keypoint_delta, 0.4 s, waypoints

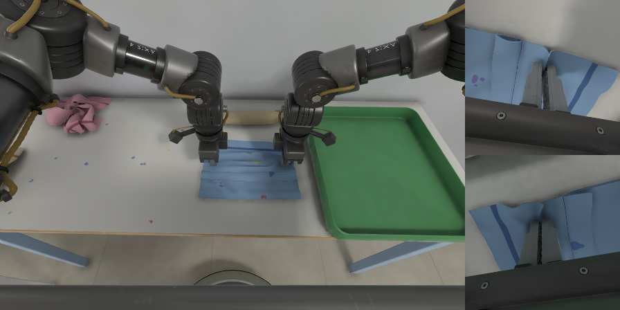R 153 553 364, 0 100 0, -2 0 -100, 2. L -58 553 368, 0 100 1, 3 -1 100, 5. Base. Head 0 55. Camera 567, 0 82 57, 100 0 0

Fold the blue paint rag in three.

R500496500500501505500501496 L500496500500500496500500505 B500500500 E500500
